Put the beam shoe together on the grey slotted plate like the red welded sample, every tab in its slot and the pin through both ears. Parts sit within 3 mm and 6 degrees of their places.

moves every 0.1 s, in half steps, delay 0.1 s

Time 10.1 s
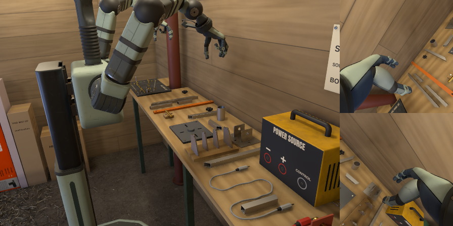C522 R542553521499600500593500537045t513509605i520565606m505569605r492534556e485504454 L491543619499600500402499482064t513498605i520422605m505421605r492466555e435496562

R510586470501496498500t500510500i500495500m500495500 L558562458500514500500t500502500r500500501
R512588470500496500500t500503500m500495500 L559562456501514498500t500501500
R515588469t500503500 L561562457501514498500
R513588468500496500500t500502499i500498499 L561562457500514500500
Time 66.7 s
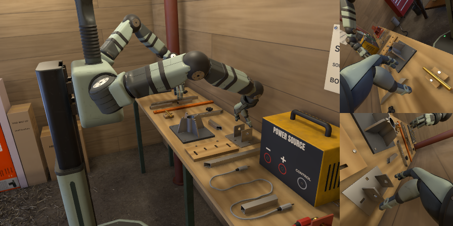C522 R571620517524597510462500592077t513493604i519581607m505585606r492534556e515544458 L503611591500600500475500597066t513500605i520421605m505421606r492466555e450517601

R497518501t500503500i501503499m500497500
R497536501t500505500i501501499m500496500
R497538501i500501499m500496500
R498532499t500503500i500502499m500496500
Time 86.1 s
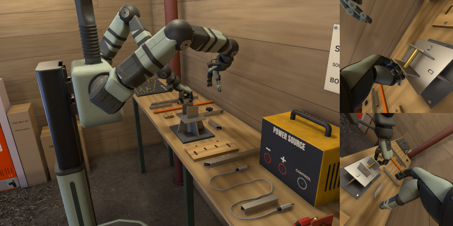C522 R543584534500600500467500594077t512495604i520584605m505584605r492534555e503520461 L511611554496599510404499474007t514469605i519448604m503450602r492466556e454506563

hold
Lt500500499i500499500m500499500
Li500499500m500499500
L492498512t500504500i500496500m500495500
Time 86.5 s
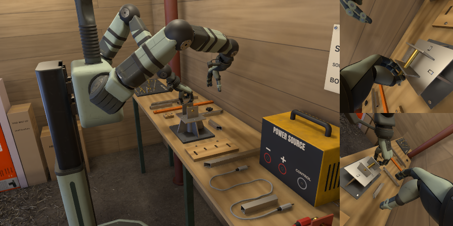C522 R543584534500600500467500594077t512495604i520584605m505584605r492534555e503520461 L511611554496599510404499474010t514471605i519447604m503449602r492466556e454506563

L489500526m500496500
L494500530t500504500i500496500m500496501
L504500525t499506500i501497501m501497502
L513500517m501497502
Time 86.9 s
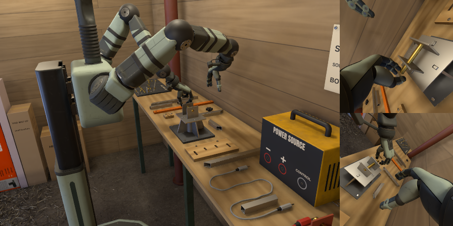C522 R543584534500600500467500594077t512495604i520584605m505584605r492534555e503520461 L510611558497599510404499474018t514474605i519443604m503445602r492466556e453505566

L520498509m502498502
L515498499t499501500
L509498492i500501501m501501501
L504498489
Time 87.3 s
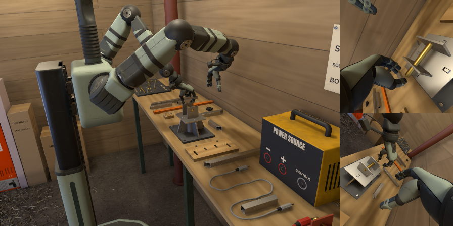C522 R543584534500600500467500594077t512495604i520584605m505584605r492534555e503520461 L514611560496599510404499474025t513479605i520441605m505442605r492466556e455507567

L502498488i500501500
L502498488
L502500488
L502500488m500499500
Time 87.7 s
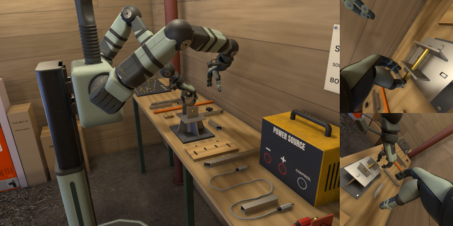C522 R543584534500600500467500594077t512495604i520584605m505584605r492534555e503520461 L515611558496599510404499474024t513479605i520442605m505443605r492466556e455507565

L501498490
L500498494
hold
hold
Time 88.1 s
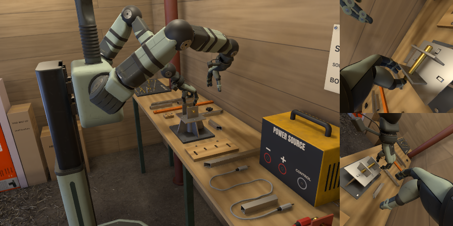C522 R543584534500600500467500594077t512495604i520584605m505584605r492534555e503520461 L516611556496599510404499474024t513479605i520442605m505442605r492466556e456507564

hold
hold
R487500475500508500500 L489500520t500504500i500497500m500497500
R479502444500518500500 L482498540t500507500i500493500m500493500
R471500423501528498500 L474488552499500497500t500510500i500490500m500490500
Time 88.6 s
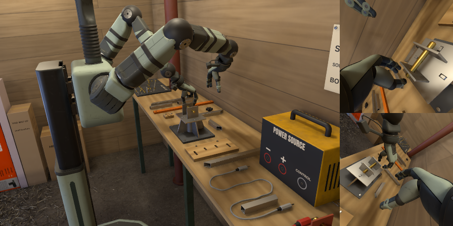C522 R541585528500600500474500596077t512495604i520584605m505584605r492534555e501518454 L514611560496599510404499474030t512482605i520439605m505439605r492466556e454507567

R467502411501532498500 L468476559t500511500i500489500m500489500
R464502406500534500500e454490404 L460460563496498499500t500512500i500489500m500489500
R464502406497534501500e450498405 L455446565492498497500t500509500i500492500m500492500
R465504408498532499500e446502415 L451440566492500497500
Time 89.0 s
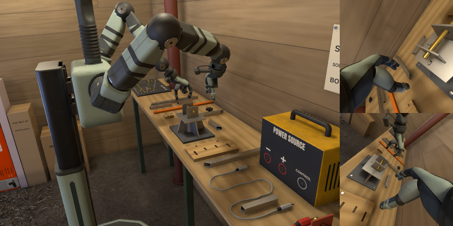C522 R534586507500600500499500600077t512495604i520584605m505584605r492534555e490515433 L506603574498600507404500473057t512495605i520426605m505426605r492466556e441501581

R468504418500530500500 L451442564492500499500
R474502434500524500500 L454442561492500499500
R483500456498516499500 L458448556494502498500e406506559
R492500478 L468458546496500499500e424524569
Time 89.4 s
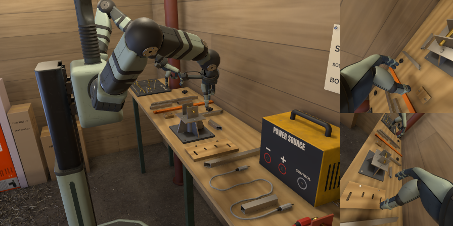C522 R529587492501600501517499598077t512495604i520584605m505584605r492534555e480517419 L496590587500600501404501474060t512497605i520424605m505424605r492466556e419499595

R497500495 L477474532e452538573
R499500502499500502500 L490486518498500499500e478526546
Le495508515
hold
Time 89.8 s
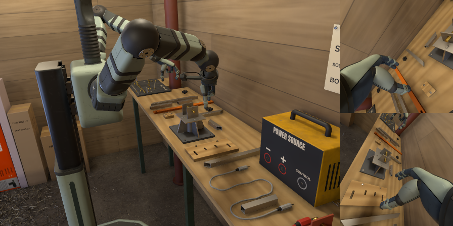C522 R529587492500600500518500598077t512495604i520584605m505584605r492534555e480517418 L494587591501600499404500473060t512497605i520424605m505424605r492466556e411504606

hold
hold
L496500501
hold
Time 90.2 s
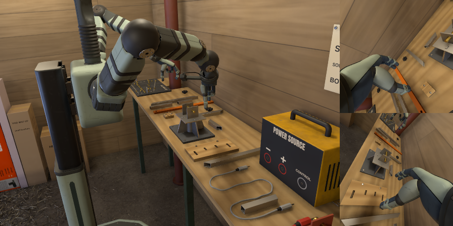C522 R528587492500600500518500598077t512495604i520584605m505584605r492534555e480517418 L493587591501600500404501473060t512497605i520424605m505424605r492466556e411504605

hold
hold
hold
L498498499
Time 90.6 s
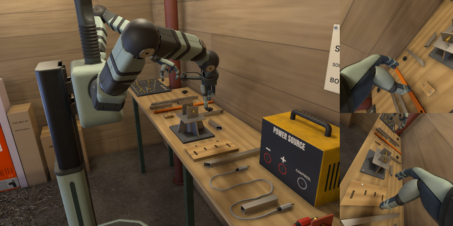C522 R529587492500600500518500598077t512495604i520584605m505584605r492534555e480517418 L493587591501600500404500473060t512497605i520424605m505424605r492466556e411504605

hold
hold
hold
hold
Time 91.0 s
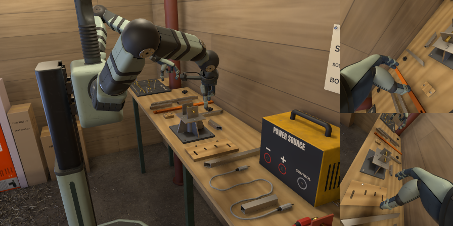C522 R529587492500600500518500598077t512495604i520584605m505584605r492534555e480517418 L494587591501600500404501473060t512497605i520424605m505424605r492466556e411504605

done
